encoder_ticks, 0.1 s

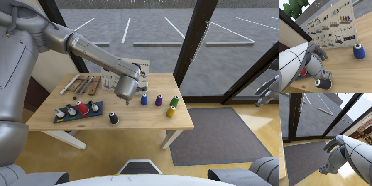R joints 106 127 -91 133 -105 87 -105, 363 -500 343, -1 0 -100, 64 -77 0, 60, tips 12 12 134, 26 89 136, 7 89 135, -11 43 71. L joints 104 39 -101 122 -115 86 -47, 492 78 180, 1 1 -100, -91 -42 -1, 50, tips 13 -18 135, 26 -84 136, 7 -84 136, -11 -43 71. Torso joints 743. Base. Camera 133 -4 640, 67 -1 -74, -2 -100 0
3254,3497,1007,3563,855,3041,857,60,12,12,134,26,89,136,7,89,135,-11,43,71,3227,2492,902,3434,735,3024,1512,50,13,-18,135,26,-84,136,7,-84,136,-11,-43,71,743,0,0,2048

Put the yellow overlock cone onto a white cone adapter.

3255,3496,1007,3563,855,3041,857,61,12,13,134,26,89,136,7,89,135,-11,43,71,3233,2409,929,3377,754,3036,1506,50,13,-18,135,26,-84,136,7,-84,136,-11,-43,71,743,0,0,2048
